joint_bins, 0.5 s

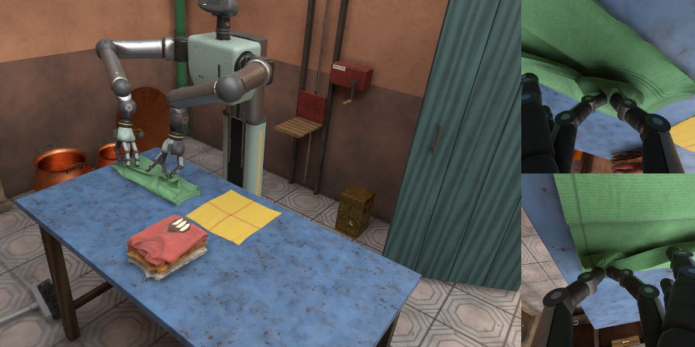R joints 92 41 -113 114 -56 -22 68, 526 -150 846, 31 13 -94, -2 99 13, 0, tips 0 -13 145, 23 77 145, 0 5 147, -23 77 145. L joints 96 26 -114 119 -71 -22 119, 479 110 864, 30 3 -95, -45 89 -11, 0, tips 0 11 145, 23 -89 140, 0 -7 147, -23 -84 143. Torso joints 730. Base. Camera 1437 1307 1716, -70 -53 -48, -63 77 6

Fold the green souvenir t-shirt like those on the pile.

125 131 126 132 133 120 124 0 128 128 128 128 128 128 128 128 128 128 128 128 125 123 125 130 125 119 140 1 128 128 128 128 128 128 128 128 128 128 128 128 128 128 128 128
